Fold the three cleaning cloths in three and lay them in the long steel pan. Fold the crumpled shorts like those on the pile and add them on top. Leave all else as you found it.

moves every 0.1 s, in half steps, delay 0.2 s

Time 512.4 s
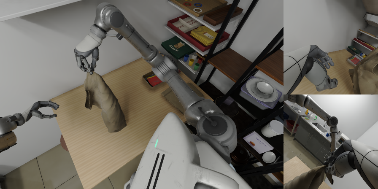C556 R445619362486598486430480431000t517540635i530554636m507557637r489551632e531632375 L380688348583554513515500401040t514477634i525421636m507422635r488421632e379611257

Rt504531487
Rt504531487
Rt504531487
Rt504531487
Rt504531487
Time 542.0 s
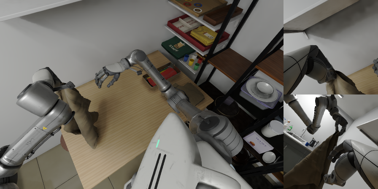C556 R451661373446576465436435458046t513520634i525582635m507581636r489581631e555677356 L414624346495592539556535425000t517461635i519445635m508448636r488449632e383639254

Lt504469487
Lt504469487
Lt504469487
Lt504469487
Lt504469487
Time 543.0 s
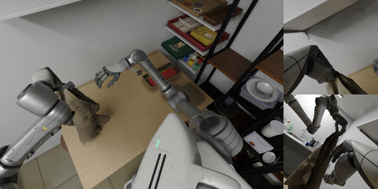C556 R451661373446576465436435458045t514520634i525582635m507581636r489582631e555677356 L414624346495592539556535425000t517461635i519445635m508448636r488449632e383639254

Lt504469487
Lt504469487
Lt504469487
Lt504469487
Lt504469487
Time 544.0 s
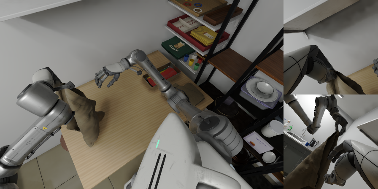C556 R451661373446576465436435458045t514520634i525582635m507581636r489582631e555677356 L414624346495592539556535425000t517461635i519445635m508448636r488449632e383639254

Lt504469487
R502498496 Lt504469487
Lt504469487
Lt504469487
R506498501 Lt504469487
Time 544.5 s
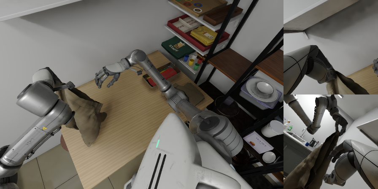C556 R451660373446576465436435458045t514520634i525582635m507581636r489582631e555677356 L414624346495592539556535425000t517461635i519445635m508448636r488449632e383639254

R511500504498502501500 Lt504469487
R520500510498504501500 Lt504469487
R526500515500506503500 Lt504469487
R531502519500506503500 Lt504469487
R533504521498506504500 Lt504469487
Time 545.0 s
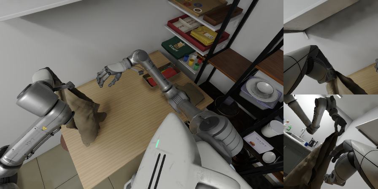C556 R454661374445576465436435460045t514520634i525582635m507581636r489582631e557678356 L414624346495592539556535425000t517461635i519445635m508448636r488449632e383639254

R533502521498508504500 Lt504469487
R531500519 Lt504469487
R526500515498506501500 Lt504469487
R520500510 L500496497t504469487
R511500504 Lt504469487
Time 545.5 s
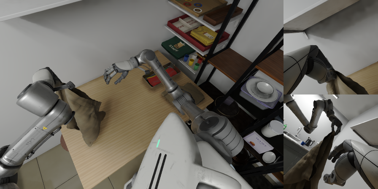C556 R462661380441574468436432464045t514520634i525582635m507581636r489582631e563679355 L414624346495592539556535425000t517461635i519445635m508448636r488449632e383639254

R506498501 Lt504469487
Lt504469487
Lt504469487
Lt504469487
Lt504469487
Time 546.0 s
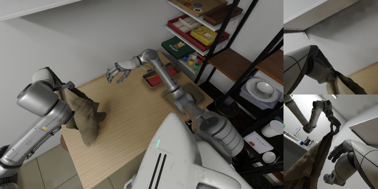C556 R464662382440573468435432466045t514520634i525582635m507581636r489582631e565679355 L414624346495592539556535425000t517461635i519445635m508448636r488449632e383639254

Lt504469487
Lt504469487
Lt504469487
Lt504469487
Lt504469487
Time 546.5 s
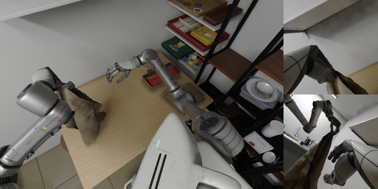C556 R464662382440573468435432466045t514520634i525582635m507581636r489582631e565679355 L414624346495592539556535425000t517461635i519445635m508448636r488449632e383639254

Lt504469487
Lt504469487
Lt504469487
Lt504469487
Lt504469487
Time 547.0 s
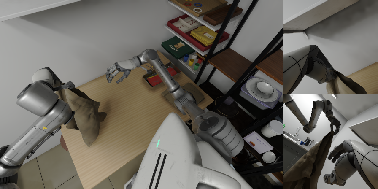C556 R464662382440573468435432466045t514520634i525582635m507581636r489582631e565679355 L414624346495592539556535425000t517461635i519445635m508448636r488449632e383639254

Lt504469487
Lt504469487
Lt504469487
Lt504469487
Lt504469487
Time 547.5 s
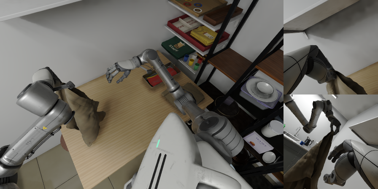C556 R464662382440573468435432466045t514520634i525582635m507581636r489582631e565679355 L414624346495592539556535425000t517461635i519445635m508448636r488449632e383639254

Lt504469487
Lt504469487
Rt500499500m500501500r500501500 Lt504469487
R497500500499502498500t499496500i500504500m500504500r500504500 Lt504469487
R494502505494504495500r500505500 Lt504469487
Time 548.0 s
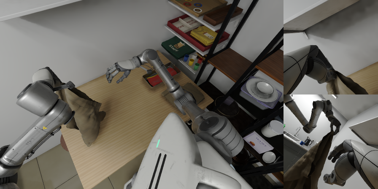C556 R464662382440573468435432466045t514520634i525582635m507581636r489582631e565679355 L414624346495592539556535425000t517461635i519445635m508448636r488449632e383639254

R488506511490506490500 Lt504469487
R483508517488506487500 Lt504469487
R480510520485506483500 Lt504469487
R480510520484508482500 Lt504469487
R480512517484508482500 Lt504469487
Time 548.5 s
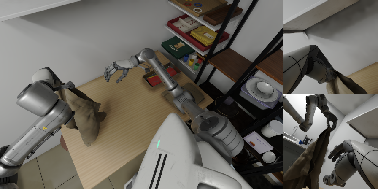C556 R461664385445575464429435474053t513517634i525585635m507585636r489587631e563678356 L414624346495592539556535425000t517461635i519445635m508448636r488449632e383639254

R481512514483510483500 Lt504469487
R480512510483508483500 Lt504469487
R482512509484508485500 Lt504469487
R483512507484508485500 Lt504469487
R482512506484508485500 Lt504469487
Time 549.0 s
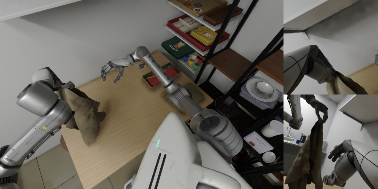C556 R456667389454577455418444489053t513517634i525585635m507585636r489587631e558674360 L414624346495592539556535425000t517461635i519445635m508448636r488449632e383639254

R482512503482508486500 Lt504469487
R484514502482508486500 Lt504469487
R486514501482508486500 Lt504469487
R484512499482508486500 Lt504469487
R486514498482508486500 Lt504469487
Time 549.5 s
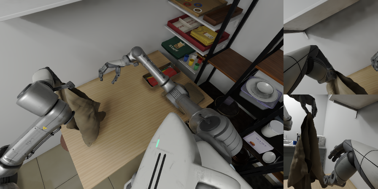C556 R451671391461575446411455503053t513517634i525585635m507585636r489587631e554671361 L414624346495592539556535425000t517461635i519445635m508448636r488449632e383639254

R486514495481508487500 Lt504469487
R486514495482508489500 Lt504469487
R487512492482508489500 Lt504469487
R488514491482508489500 Lt504469487
R488514491480506490500 Lt504469487
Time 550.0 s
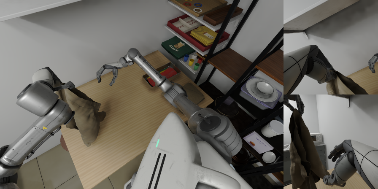C556 R448675390465569437407467515053t513517634i525585635m507585636r489587631e550670362 L414624346495592539556535425000t517461635i519445635m508448636r488449632e383639254

R489516488481506491500 Lt504469487
R489514486481508491500 Lt504469487
R490516480480510490500 Lt504469487
R491514477478508491500 Lt504469487
R491514472478508491500 Lt504469487
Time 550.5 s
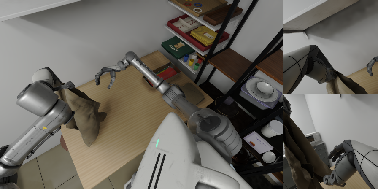C556 R444679388467560427406479525053t513516634i525585635m507585636r489587631e548672360 L414624346495592539556535425000t517461635i519445635m508448636r488449632e383639254

R490516470478510491500 Lt504469487
R491516467480510493500 Lt504469487
R492514469481508494500 Lt504469487
R494512472484506495500 Lt504469487
R496508478486506495500 Lt504469487
